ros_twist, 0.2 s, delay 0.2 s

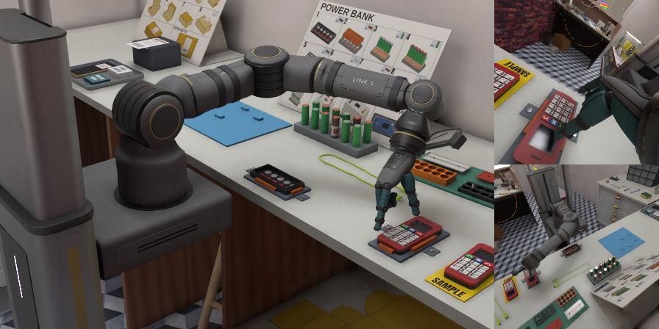R 339 -359 50, -2 -25 -97, -100 10 0, 56, tips 13 -7 104, 12 87 105, 6 37 60. Base. Camera -500 -971 640, 57 70 -44, 78 -63 0

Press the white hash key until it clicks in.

twist: {linear: {x: 0.059, y: 0.086, z: 0.084}, angular: {x: 0.05, y: 0.01, z: 0.01}}
gripper: {position: 0.061}
thumb: {thumb_x: 0.000, thumb_y: 0.000, thumb_z: 0.000}
index: {index_x: 0.000, index_y: 0.000, index_z: 0.000}
middle: {middle_x: 0.000, middle_y: 0.000, middle_z: 0.000}
cmd_vel: {linear: {x: 0.000, y: 0.000}, angular: {z: 0.00}}
